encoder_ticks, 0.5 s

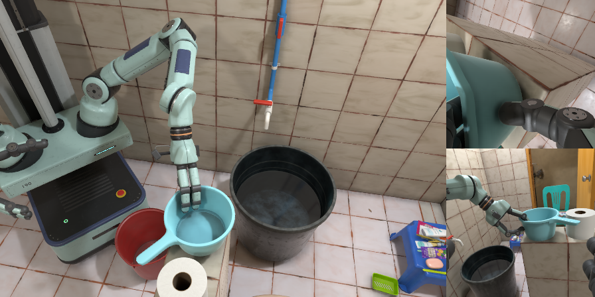R joints -6 0 -11 120 60 61 -33, 559 -105 991, 50 85 -19, 82 -53 -21, 152, tips 0 -92 177, 15 90 178, -15 90 178. L joints 42 39 71 91 136 -60 -143, 736 215 836, 54 -28 -79, -78 18 -60, 0, tips 0 -12 158, 15 -34 180, -15 -29 179. Torso joints 202. Camera 1227 -21 1644, -54 40 -74, 58 82 1
1978,2042,1929,3416,2728,2741,1674,152,0,-92,177,15,90,178,-15,90,178,2531,2489,2851,3084,3598,1367,426,0,0,-12,158,15,-34,180,-15,-29,179,202

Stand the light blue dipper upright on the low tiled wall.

1978,2042,1929,3416,2728,2741,1674,152,0,-92,177,15,90,178,-15,90,178,2535,2488,2853,3089,3593,1373,425,53,0,29,176,15,-47,178,-15,-48,178,202
